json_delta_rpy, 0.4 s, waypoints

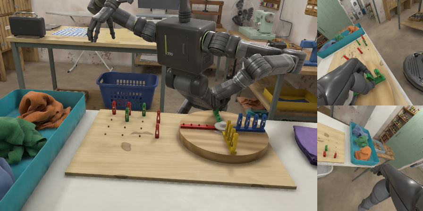R 437 -185 274, 0 0 -100, 100 0 0, 96, tips 15 -12 123, 21 106 124, 4 106 125, -13 107 122, -28 104 102. L 366 390 77, -14 -12 -98, -61 79 -1, 1, tips 16 -35 124, 16 -55 125, 6 -45 63, -10 -43 56, -22 -41 51. Base. Camera 1253 773 510, -72 -55 -42, -62 78 4

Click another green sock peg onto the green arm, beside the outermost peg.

{"right": {"position": {"x": 0.2, "y": -0.1, "z": -0.1}, "rotation": {"roll": 0.1, "pitch": 0.0, "yaw": 0.0}}, "left": {"position": {"x": -0.1, "y": 0.0, "z": 1.6}, "grip": 0.04, "thumb": {"thumb_x": 0.3, "thumb_y": 2.7, "thumb_z": 0.2}, "index": {"index_x": -0.1, "index_y": -2.7, "index_z": 0.3}, "middle": {"middle_x": 0.0, "middle_y": 0.0, "middle_z": -0.2}, "ring": {"ring_x": -0.2, "ring_y": -0.2, "ring_z": -0.2}, "little": {"little_x": 0.5, "little_y": 0.0, "little_z": -0.1}}}
